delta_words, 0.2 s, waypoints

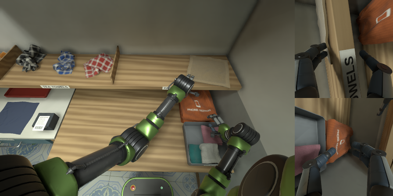R 377 738 353, -22 54 81, -14 -84 52, 40, tips 0 -29 145, 12 28 146, -12 28 147. L 250 637 557, 44 45 77, -23 89 -39, 81, tips 0 49 146, 12 -49 147, -12 -49 147. Base. Head 0 54. Camera 968, 0 81 58, 100 0 0

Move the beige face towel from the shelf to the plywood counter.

R right 0 close 1t500500500i500500500m500500499 L left 54 down 4 away 7 tipaway 0 close 14t500500500i500504500m500503500 B500500500 E504500
